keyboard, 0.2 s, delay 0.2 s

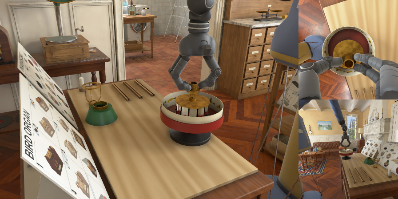R 143 305 748, 0 100 -1, -99 0 -13, 27, tips 0 -26 158, 15 24 160, -15 24 160. Camera 493, 0 42 91, 100 0 0

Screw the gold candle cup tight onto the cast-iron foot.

> x1
